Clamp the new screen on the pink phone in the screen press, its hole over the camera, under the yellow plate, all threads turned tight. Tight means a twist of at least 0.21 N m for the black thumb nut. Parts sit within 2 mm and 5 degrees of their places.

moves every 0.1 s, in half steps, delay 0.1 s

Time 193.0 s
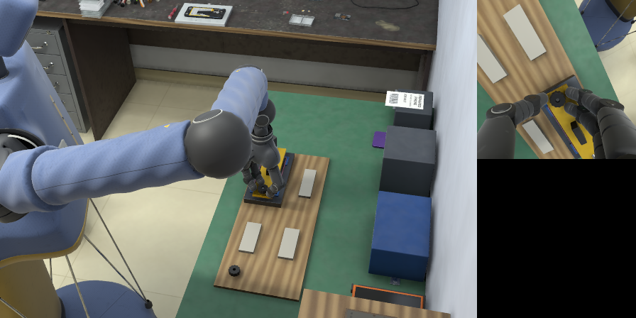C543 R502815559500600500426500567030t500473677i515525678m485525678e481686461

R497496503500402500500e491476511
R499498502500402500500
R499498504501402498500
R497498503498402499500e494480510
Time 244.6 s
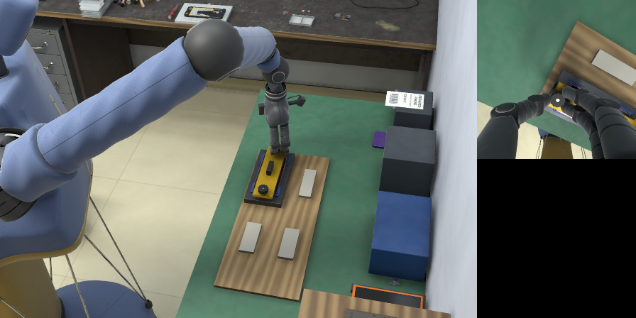C543 R513815603500600500517500401017t500480676i515519677m485519677e478672513

R503496500500598500500e523538483
R503498500500598500500
R503496500498596499500
R503496500500596500500
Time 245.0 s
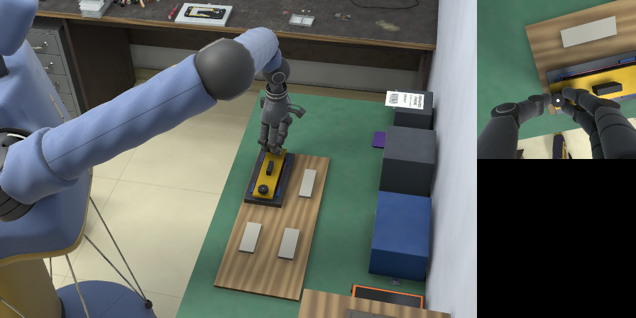C543 R513815603500600501441500420017t500480676i515519677m485520678e483680507

R501496498500596500500e518538489
R501496498499596502500t500514495i500490497
R501496498499592502500t500513495i500491497m500488496e514532493
R500496500500588500500m500489496e507516495
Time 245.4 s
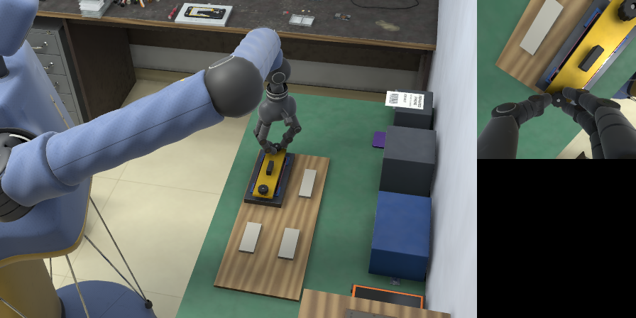C543 R514815603499600500403499477017t500481676i515520678m485520678e487688504

R500496500498588499500
R498496499498592499500t500511496
R500498500500594500500e513532490
R500498500500592500500i500491497
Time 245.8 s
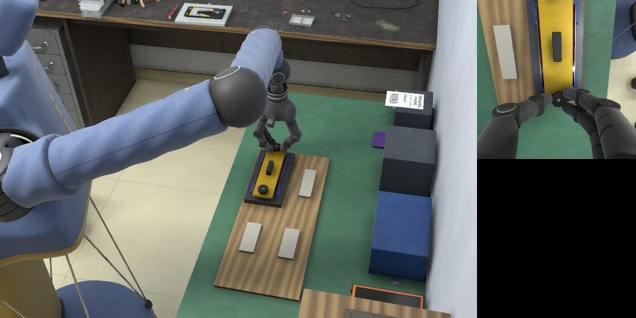C543 R514815602500600500409500542017t500481676i515520678m485521678e489693502

R498496499500590500500
R497496500500588500500e501506498
R499498502500590500500e497494503
R497496503500590500500
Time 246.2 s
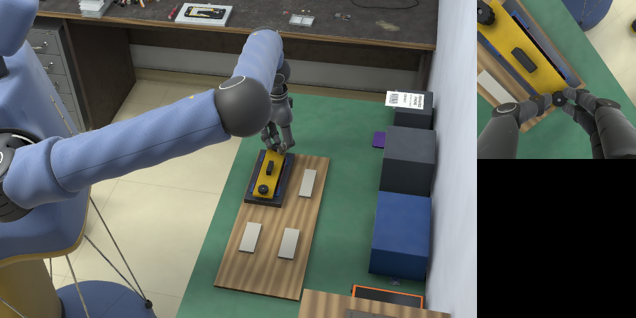C543 R513815602500600500453500588017t500481676i515520678m485521678e491697500

R500496503500590500500e503508500
R503498503500590500500t500510496i500495498e498492506
R503496503500566500500
R500496503500530500500i500499499m500485495
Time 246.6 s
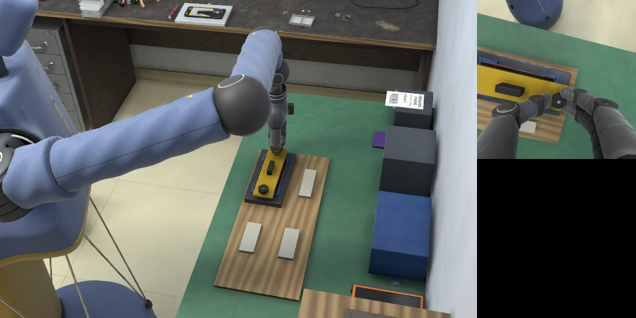C543 R512815602500600500515500599016t500481676i515515676m485524678e491697500

R504496501t500511496i500499500m500483495
hold
Rt500510497m500485495
Rt500504498i500500499m500493498
Rt500499500m500501500
Rt500498500i500502500m500502500
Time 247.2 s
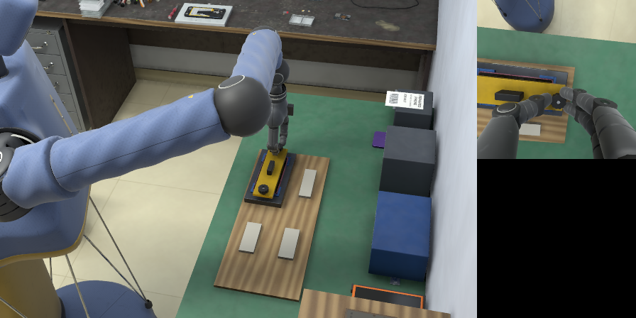C543 R512815602499600500521500598016t500481676i515515677m485524678e491697500

Rt500497500i500503500m500503500
Rt500497500i500504500m500504500
Rt500493500i500508500m500504500
Ri500509501m500501500
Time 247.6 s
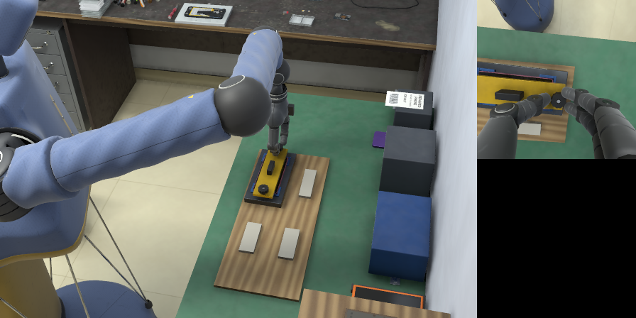C543 R513815602499600500522500598022t500478676i515518677m485526679e491697500

Ri500509501
Ri500505501m500498499
Ri500501500
R497494503498488499500i500499500
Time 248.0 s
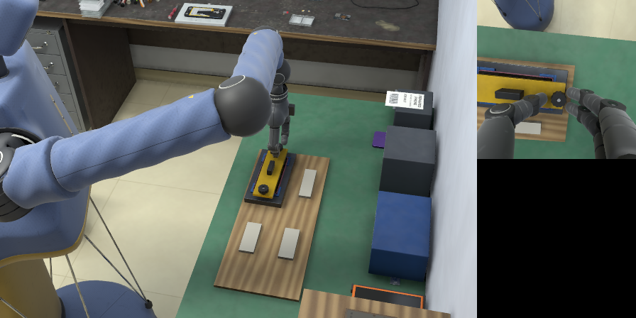C543 R513815602500600500522500598034t500472677i515528678m485528679e491697500

R497486503498472499500
R499478504500446500500e488470505
R499472502500424500500e482458506
R495470493500408500500e480454499
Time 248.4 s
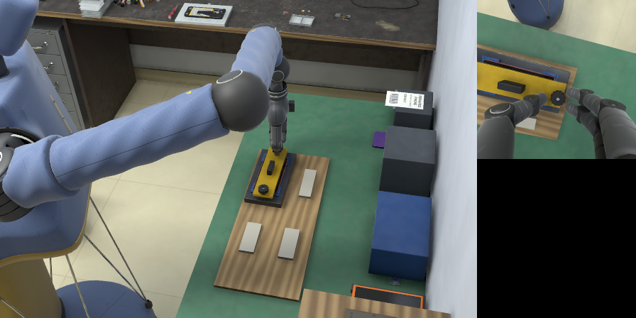C543 R513814602500600500507500600033t500472676i515527678m485527678e489693501

R491472479500400500500e479452487
R488478468500398500500e480454477
R486484464500398500500e480456477
R486488464500398500500e478458479
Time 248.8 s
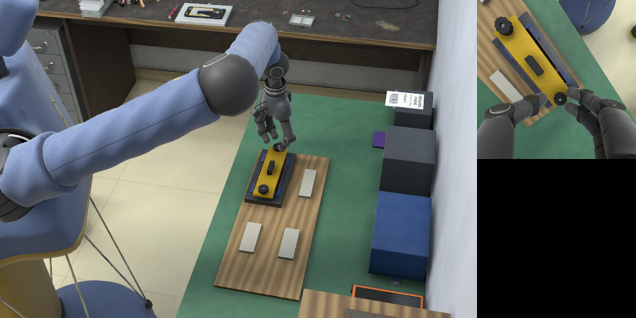C543 R512808598500600500435500576033t500472676i515527678m485527678e484682499

R486488467498398499500e477460481
R486490464498398499500e477462481
R486492464500398500500e477462481
R486492464500400500500e477464481
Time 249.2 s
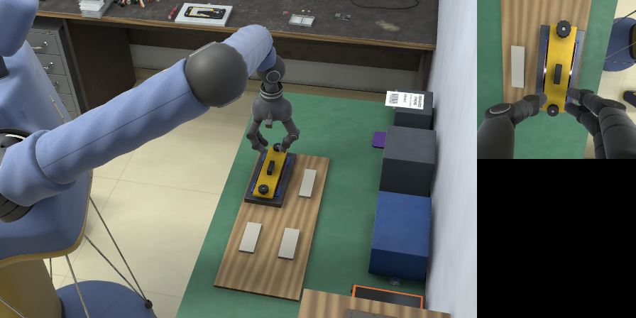C543 R509806590500600500401500511033t500472676i515527678m485527678e479673494

R486494464500400500500e477466483
R487496466500400500500e476466485
R489496464500400500500e476466488
R487498463498400499500e476468488
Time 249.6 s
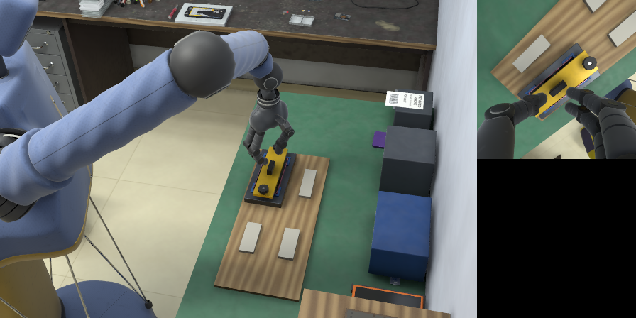C543 R507805583500600500414500449033t500472676i515527678m485527678e474664490

R487498463498398499500e475468489
R486498464500400500500e477470491
R487500466500400500500e477472491
R487500466500400500500e477474493
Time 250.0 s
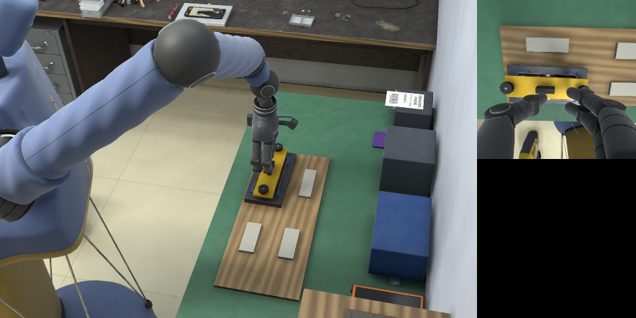C543 R505805575500600500472500404033t500472676i515527678m485527678e468657488

R487504466500402500500e479476497
R489504467500404500500e480476499
R489506470500408500500e483480501
R489506470498410499500e487486497
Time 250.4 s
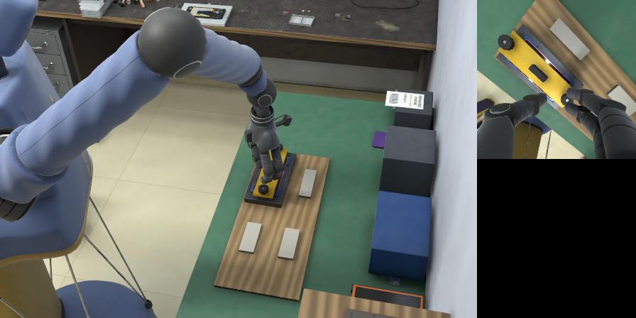C543 R503806566500600500550500414033t500472676i515527678m485527678e462650487

R489510472498414499500e512518468
R493512478500422500500e535550435
R495510485500450500500e533548446
hold
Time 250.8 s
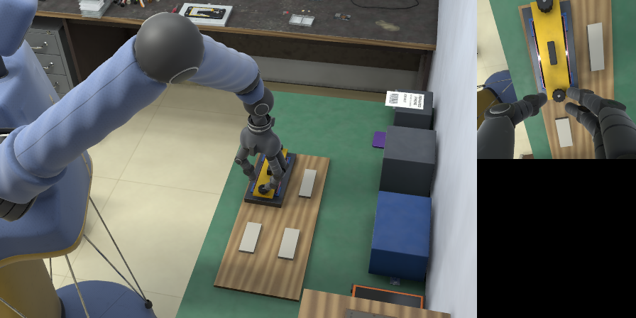C543 R501809560500600500592500460033t500472676i515527678m485527678e463653481

hold
hold
R497498503500500500500
R500498500
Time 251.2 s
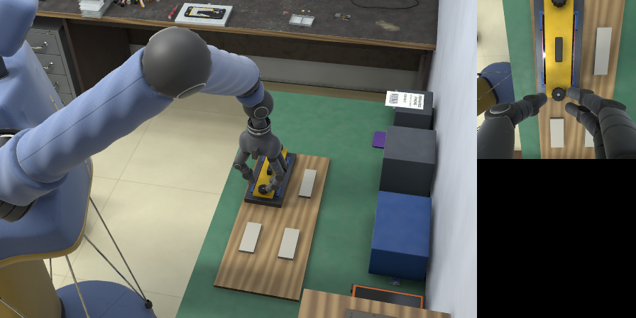C543 R501809560500600500595500468033t500472676i515527678m485527678e465655478

R500502500
R502510501e518522491
R502518501e524534487
R500520500500498500500e526538485
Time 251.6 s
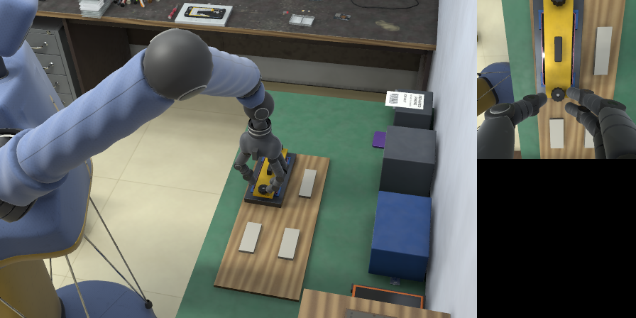C543 R501810559500600500595500468033t500472676i515527678m485527678e466657477

R499518502e522532487
R499512502e515522495
R496508502e508514499
hold
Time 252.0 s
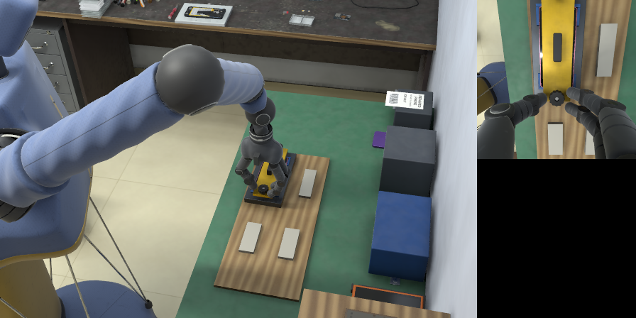C543 R502815559500600500595500469033t500472676i515527678m485527678e470662475

hold
hold
hold
R499498502500502500500t500505500i500493500m500493500
R497496503i500490500m500491500
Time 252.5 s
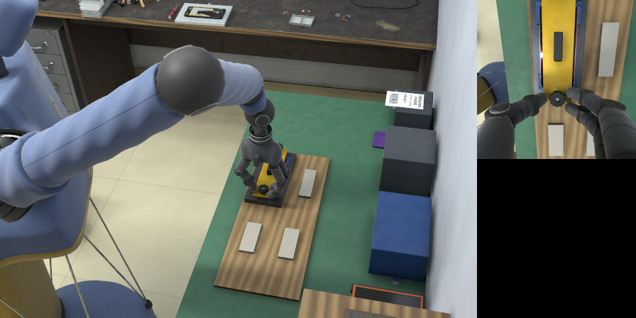C543 R501815559500600500595500469033t500472676i515527678m485527678e470663475

R497496503498502499500i500496500m500496500
R497498503498510499500t500505500i500496500m500496500
R497498503500542500500t500505500i500501500m500497500
R500498503500578500500t500501500i500499500m500499500
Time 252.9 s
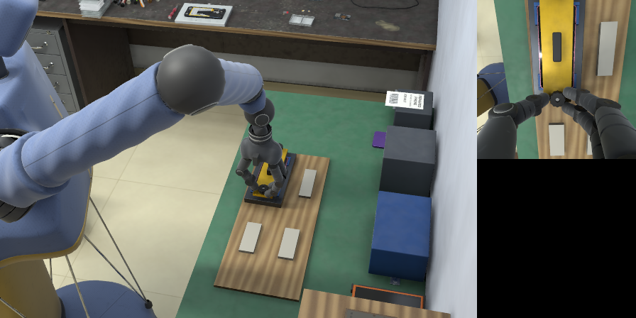C543 R501815559500600500594500467022t500476676i515521678m485521678e470663476

R500498503500596500500t500504498i500496499m500495499e517530480
R500500503500600500500t500509496i500492498m500494498
R500498503500600500500t500512495i500492497m500492497e516530482
R500498503500600500500t500512496i500492497m500491497
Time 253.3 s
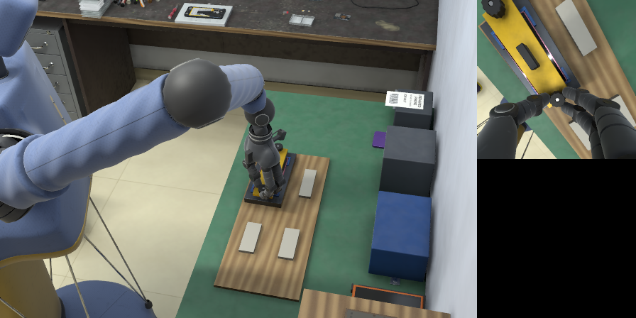C543 R502815560500600500554500416019t500478676i515519678m485519678e473668471

R500498503500600500500e514528483
R502496501502600501500
R502496501500600500500e513528485
R502498501500600500500
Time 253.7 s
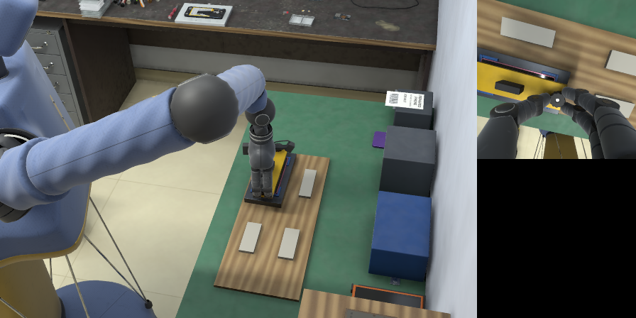C543 R502815560500600500484500401018t500479676i515519677m485519678e476674468

R502498501500600500500e512528486
R503498500499600502500
R501496498499600502500
R501498498500600500500e509528484
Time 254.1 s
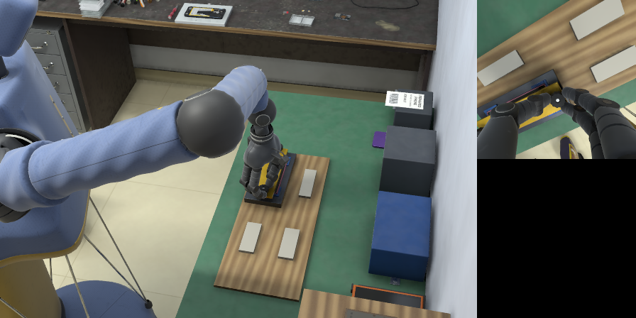C543 R502815560500600500428500431018t500479676i515519677m485519678e478679465

R501498498500600500500
R498496499500600500500e509526487
R498498499500600500500
R498498499500600500500e508524488
